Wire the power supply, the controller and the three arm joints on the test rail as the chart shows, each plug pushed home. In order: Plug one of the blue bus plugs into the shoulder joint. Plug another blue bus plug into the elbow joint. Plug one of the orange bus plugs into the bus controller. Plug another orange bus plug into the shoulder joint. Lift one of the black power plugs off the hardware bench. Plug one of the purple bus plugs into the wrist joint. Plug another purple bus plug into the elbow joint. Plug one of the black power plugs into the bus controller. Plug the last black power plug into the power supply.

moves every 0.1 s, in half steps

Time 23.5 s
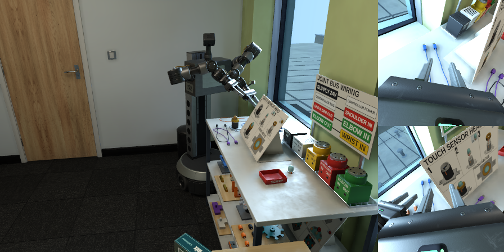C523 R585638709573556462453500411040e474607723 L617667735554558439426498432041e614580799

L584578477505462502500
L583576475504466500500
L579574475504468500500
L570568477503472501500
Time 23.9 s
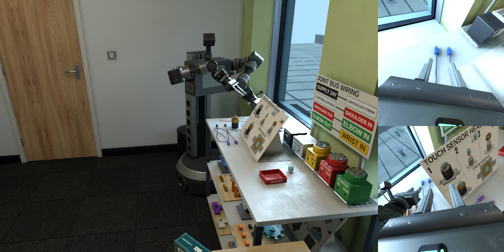C523 R585639709573556462453500412040e474607723 L634682730566561456445500416041e616596792

L554554484503478501500
L538538488501484502500
L519520494
L506506499500498500500
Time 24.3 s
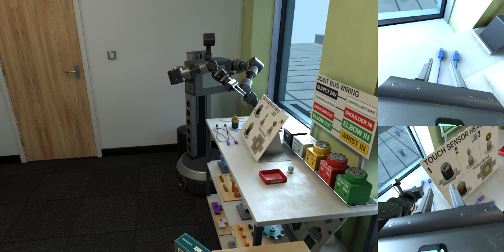C523 R585639709573556462453500411040e474607723 L641689728570562463453500412041e617605790

hold
hold
hold
L513508490500498500500
L529518481
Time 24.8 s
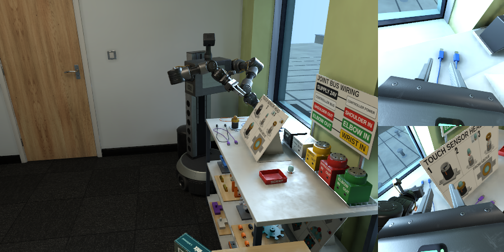C523 R585638709573556462453500411040e474607723 L643690726570561464454500411041e617606790

L540526476500496500500e523544499
L544528475500496500500e528554499
L539530479e529554501
L530528485e520540502
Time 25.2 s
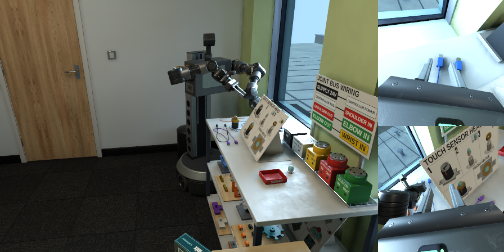C523 R585639709573556462453500411040e474607723 L650695722571562466456500410041e622616789

L522524491e516532502
L518520492e515532500
L511512495
L504506498
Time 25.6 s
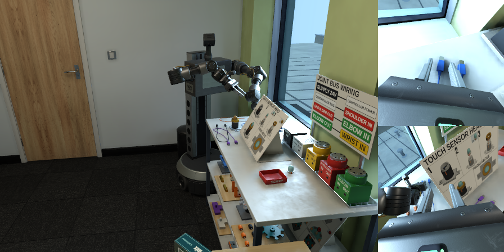C523 R585639709573556462453500411040e474607723 L654700721571562465456500410041e625622790

hold
L500498500500500500497
L500498500500500500496
hold
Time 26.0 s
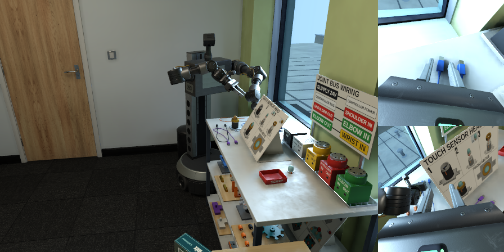C523 R585638709573556462453500411040e474607723 L654699720571562465456500410037e625622790

L500500500500500500497
hold
L498500501500500500497
hold
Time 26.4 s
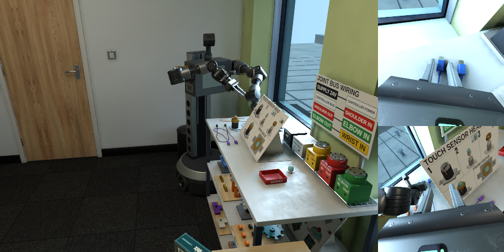C523 R585638709573556462453500411040e474607723 L654699720571562465456500410031e625622790

L500500500500500500497
hold
L500500500500500500497
hold
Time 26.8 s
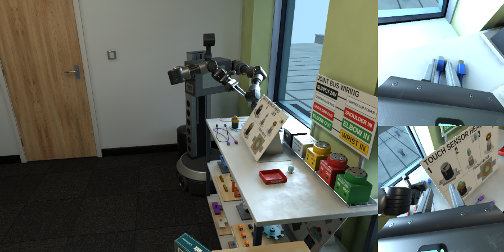C523 R585638709573556462453500411040e474607723 L654700720571562465456500410025e624622790

L500500500500500500497
hold
L501500502500500500497
hold
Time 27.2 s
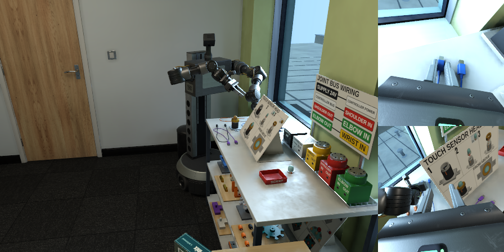C523 R585638709573556462453500411040e474607723 L654700720571562465456500410019e624622790

L500498500500500500497
hold
hold
L501498502
L502488506
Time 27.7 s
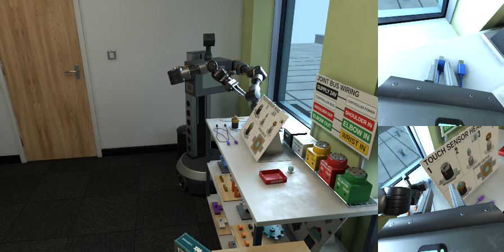C523 R585638709573556462453500411040e474607723 L654699720571562465456500410017e625622790

L504478509
L505486511
L505504511
L505516507
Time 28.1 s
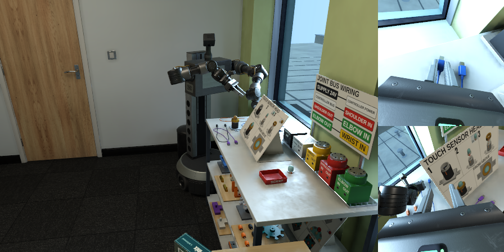C523 R585638709573556462454500411040e474607723 L655697722571562465456500410017e627620791

L503520503
L500518500
L498516501
L498514501
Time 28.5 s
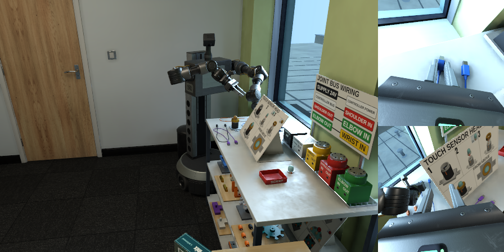C523 R585638709573556462453500411040e474607723 L655700723571561465456500410017e627622791

L498512501500500500496
L500506500500500500509
L500506500
L500506500501500502500
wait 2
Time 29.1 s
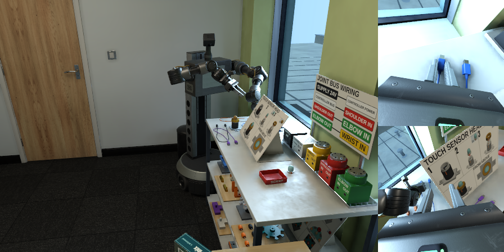C523 R585638709573556462453500411040e474607723 L655701723571561465456500410017e627622791

L500504500501500502490
hold
hold
hold
hold
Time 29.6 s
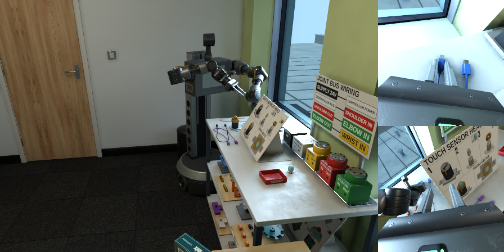C523 R585638709573556462453500411040e474607723 L655701723571561465456500410016e627622791

R511520506501494502500 L502488506
R524540516502490504500 L505468513
R537562532502486506500 L511442515
R547572545502486506500 L509428516501504502500
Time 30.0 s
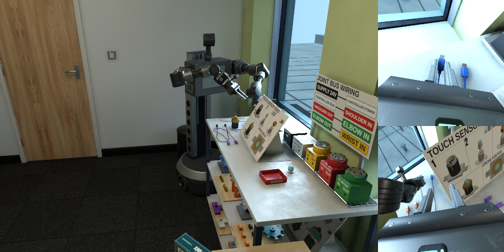C523 R590648713574559468460500408040e478611722 L656693725570562465456500410016e630617792

R557578552502490504500e552538495 L499418503502514506500
R563578551500494500500e562542497 L488412488505526507500
R566578543e569550499 L477412488505532507500
R571578533499498498500e569556503 L470416495505534507500
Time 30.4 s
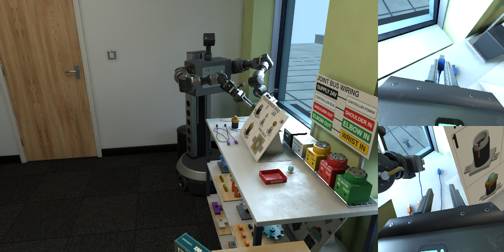C523 R603664723575560471464500407040e490620722 L653676724561565455440500420016e637602798

R575576518498500496500 L477422508505532507500
R578576504498504494500 L489432515502530506500
R580574488498506494500 L504448516501522502500
R580570474498506494500 L514468512500514500500
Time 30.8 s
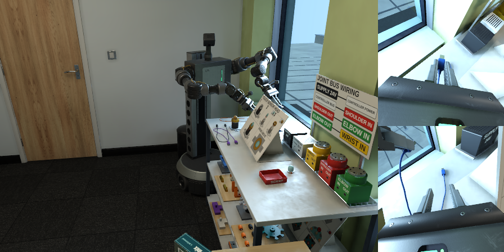C523 R617677723576557469462500407040e504633724 L651664726551567446427500431016e646590808

R576566463497508493500 L513484505500508500500
R568556456497508493500
R552542463496506495500
R535526474
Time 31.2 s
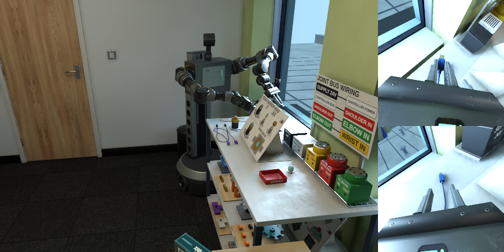C523 R632690716576554464458500409040e515642729 L653662727549568445425500434016e649588811

R518512486498502496500 L498500501
hold
hold
hold
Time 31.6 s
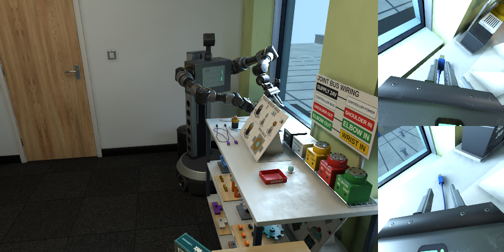C523 R633691714577553464457500410040e517644731 L653662727549567445425500434016e649589811

hold
R517506493
R534514483500498500500
R550522479
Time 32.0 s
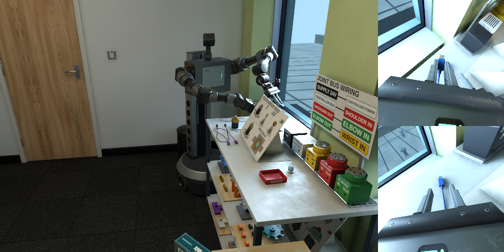C523 R638693712577553464458500409040e520644732 L653662727549567445425500434016e649589811

R554524475500498500500
R548526480500498500500
R535524485
R526522489
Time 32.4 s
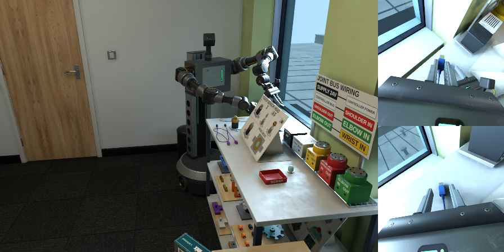C523 R646697709577553465459500409040e531647738 L653662727549567445425500434016e649589811

R519520490
R513514495
R506504498
hold
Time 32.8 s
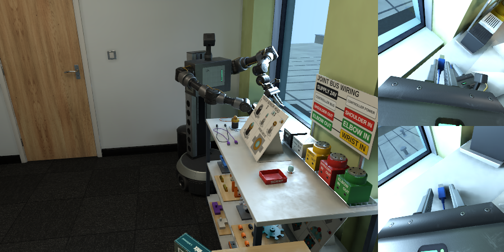C523 R649700707577553465459500409040e535648742 L653662727549567445425500434016e649589811

R498498501499500498497
R498498501500500500496
R500500500
R502500499500500500497
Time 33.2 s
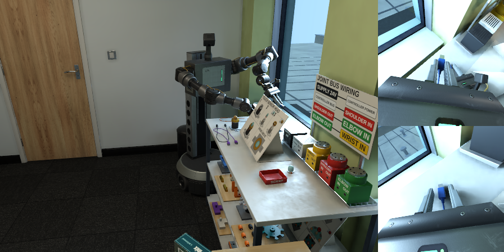C523 R649700707577553465459500409033e535648742 L653662727549567445425500434016e649589811

R500500500
R498500501500500500497
hold
R500498500500500500497
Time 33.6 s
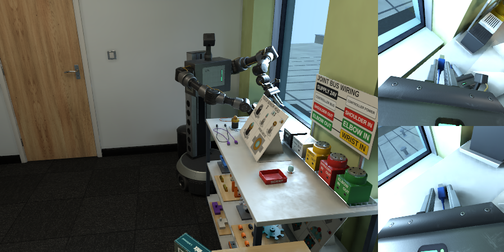C523 R649700707577553465459500409027e535648741 L653662727549567445425500434016e649589811

hold
R500500500500500500497
hold
R500500500500500500497
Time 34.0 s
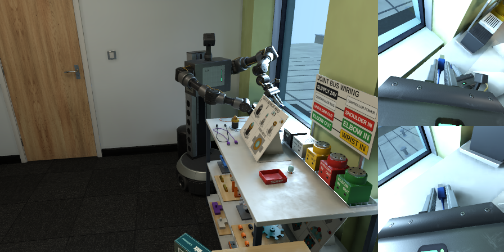C523 R649700707577553465459500409024e535648742 L653662727549567445425500434016e649589811

hold
R501500502500500500497
hold
R500500500500500500497
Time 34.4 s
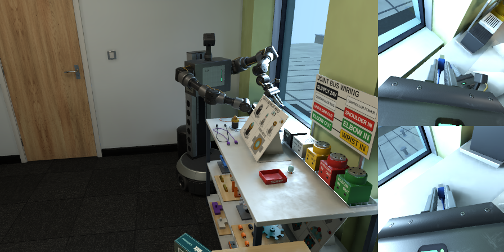C523 R649700707577553465459500409016e535648742 L653662727549567445425500434016e649589811

hold
hold
R499496503
R502484504
R503474507500500500496
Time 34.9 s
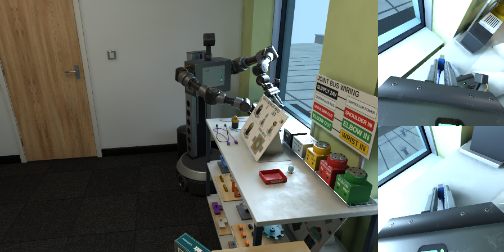C523 R649699708577553465459500409016e535648741 L653662727549567445425500434016e649589811

R505482511500500500509
R505500513
R503514507
R501518502
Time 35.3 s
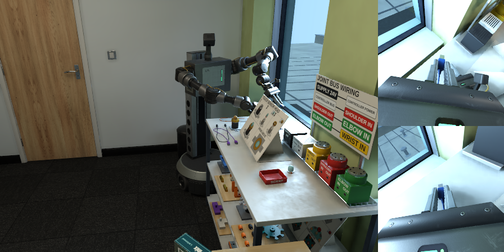C523 R650698709577553465459500409016e535647742 L653662727549567445425500434016e649589811

R500518500
R501516502
hold
R498508501
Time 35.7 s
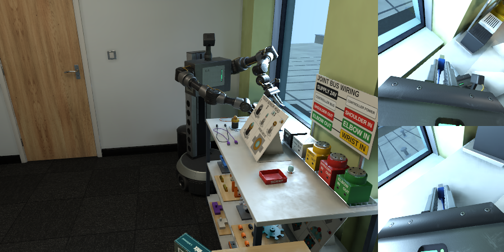C523 R650700709577553465459500409017e536649742 L653662727549567445425500434016e649589811

hold
hold
hold
R498508501501500502490
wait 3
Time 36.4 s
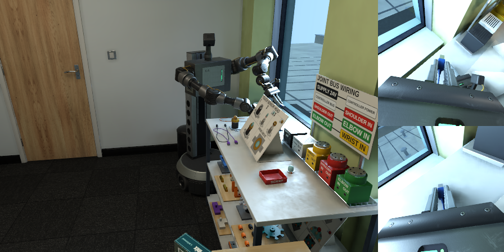C523 R650700709577552465459500409016e535649742 L653662727549567445425500434016e649589811

hold
L499494503500504500500
L497488503500506500500
L496482506500508500500
L494482507500508500500e507482517
